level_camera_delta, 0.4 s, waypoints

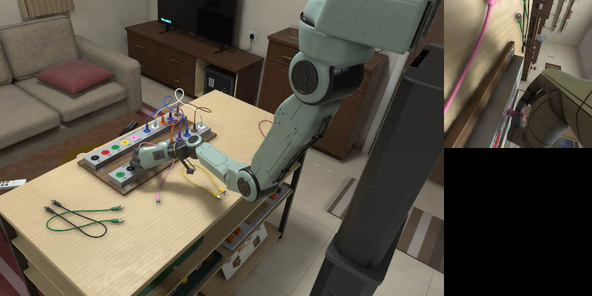R -251 865 1109, -60 45 66, -75 -5 -66, 0, tips 24 42 129, 25 66 131, 8 55 75, -14 52 67. Base. Camera 931, 5 58 81, 100 -9 0

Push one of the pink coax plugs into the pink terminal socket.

R500491501500500500500t499504498i501496498m500499503r500499502 B500500500
